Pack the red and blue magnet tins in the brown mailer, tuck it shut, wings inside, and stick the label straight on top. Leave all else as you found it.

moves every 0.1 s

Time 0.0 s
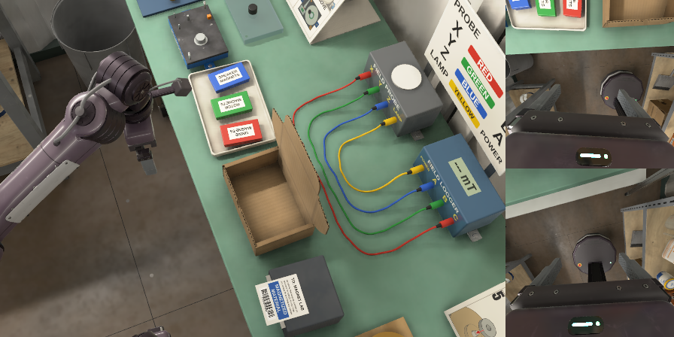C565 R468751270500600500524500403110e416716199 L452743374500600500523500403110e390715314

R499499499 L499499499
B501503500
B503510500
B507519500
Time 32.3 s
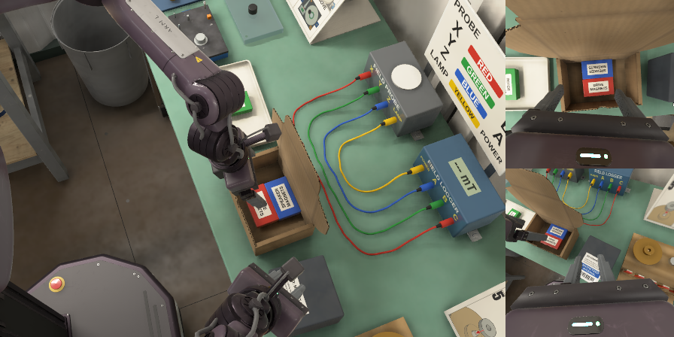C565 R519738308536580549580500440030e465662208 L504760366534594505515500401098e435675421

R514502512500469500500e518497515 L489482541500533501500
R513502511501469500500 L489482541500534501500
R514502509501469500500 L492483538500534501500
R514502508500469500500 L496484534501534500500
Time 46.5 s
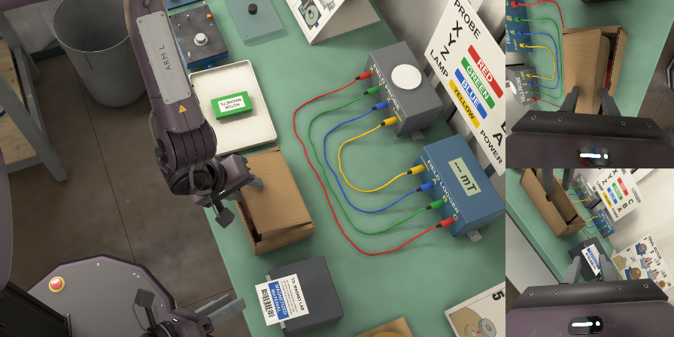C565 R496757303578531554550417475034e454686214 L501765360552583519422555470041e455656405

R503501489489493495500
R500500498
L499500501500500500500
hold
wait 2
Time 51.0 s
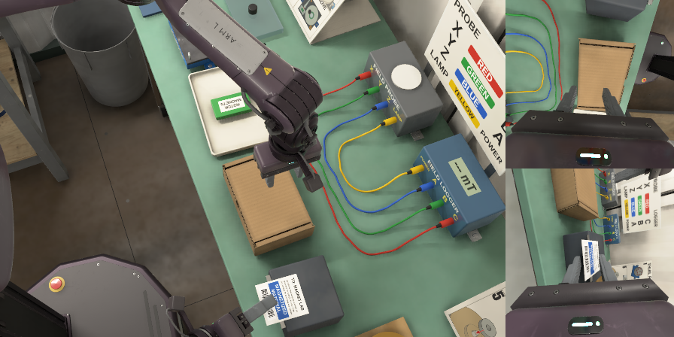C565 R510764305572538557539409512034e460682215 L517754362500600500406500465049e460650396

hold
hold
R499499501500501500466 L498500500500500500460
L498500501500500500460
L498499501500500500460
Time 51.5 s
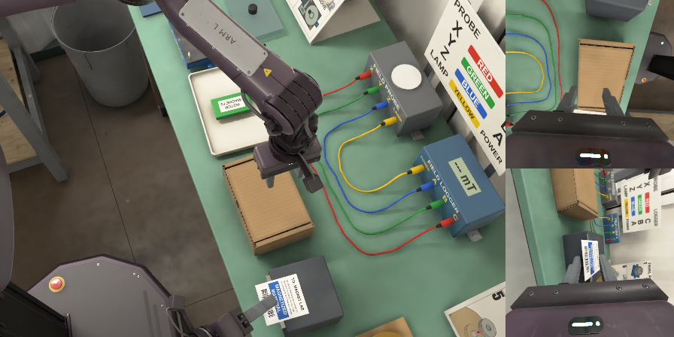C565 R510764305573539557539409512034e460682215 L517754362500600500406500465043e460650396

L499499501500500499460
L499499501500500499471
hold
hold
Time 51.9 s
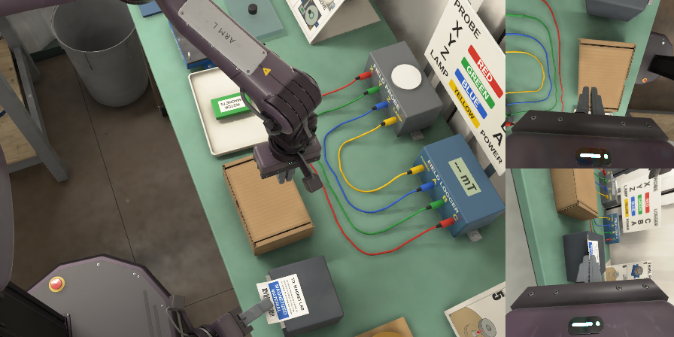C565 R510764305573539557539409512000e460682215 L517754362500600500406500465000e460650396

hold
R497499500
R495498500
R490496499e502497499
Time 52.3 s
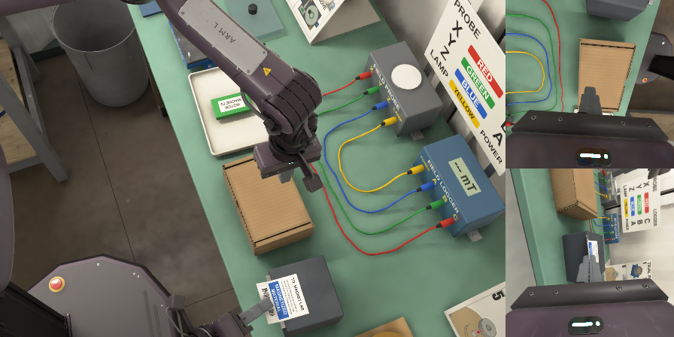C565 R510764305573538557539409511000e460682215 L517754362500600500406500465000e460650396

R484494497
R484489497
R483487498 L498499500
R487485506500499499500
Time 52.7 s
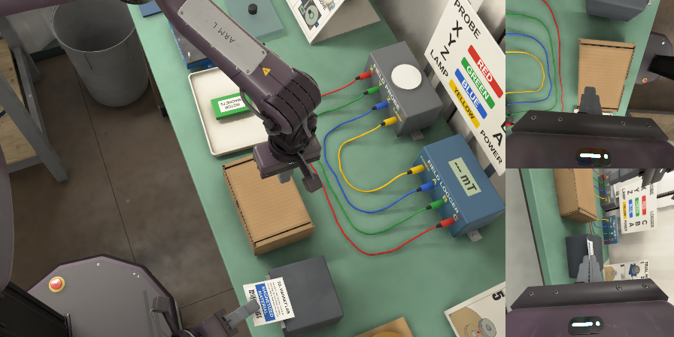C565 R503760303573539557539409512000e459680212 L517754362500600500406500465000e460650396

R492486518
R497491532500499500500
R501497544500498500500
R503501549500498500500e515517531
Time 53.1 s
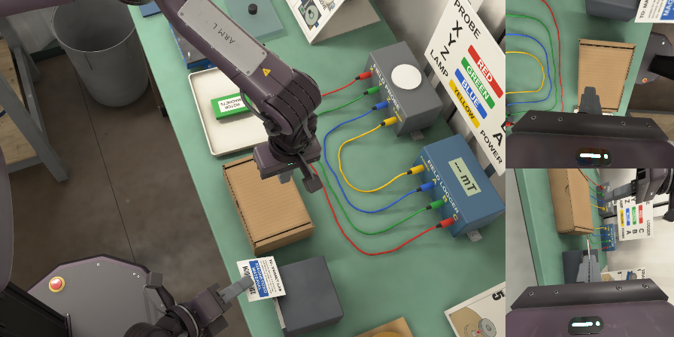C565 R501756313572538558539409512000e461683217 L517754362500600500406500465000e460650396

R503502551500498500500e516516535
R503502551500498500500
R503502550500498500500
R503502549499498500500
